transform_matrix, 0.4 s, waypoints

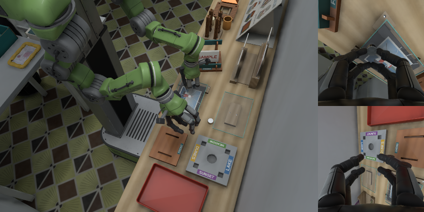R 469 -216 190, 55 -15 -82, -83 -4 -55, 32, tips 19 -24 147, 18 24 146, -18 24 147, -18 -24 146. L 377 57 50, -4 -3 -100, 66 -75 0, 19, tips 18 19 146, 18 -16 145, -18 -5 141, -18 6 141. Base. Camera 596 -561 986, -28 42 -86, 92 39 -11
right matrix: -0.049 -0.833 0.550 0.469 -0.988 -0.042 -0.151 -0.216 0.149 -0.551 -0.821 0.190; gripper: 0.032; thumb: 0.019 -0.024 0.147; index: 0.018 0.024 0.146; middle: -0.018 0.024 0.147; ring: -0.018 -0.024 0.146
left matrix: 0.749 0.661 -0.044 0.377 0.660 -0.750 -0.033 0.057 -0.055 -0.004 -0.998 0.050; gripper: 0.019; thumb: 0.018 0.019 0.146; index: 0.018 -0.016 0.145; middle: -0.018 -0.005 0.141; ring: -0.018 0.006 0.141
base: 0.000 0.000 0.000

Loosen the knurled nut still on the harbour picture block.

right matrix: -0.049 -0.833 0.551 0.469 -0.988 -0.042 -0.151 -0.216 0.149 -0.551 -0.821 0.190; index: 0.018 0.025 0.147; ring: -0.018 -0.024 0.147
left matrix: 0.192 0.981 -0.011 0.386 0.980 -0.192 -0.048 0.052 -0.049 -0.002 -0.999 0.050; gripper: 0.004; thumb: 0.018 0.000 0.137; index: 0.018 0.007 0.134; middle: -0.018 0.007 0.135; ring: -0.018 -0.007 0.135
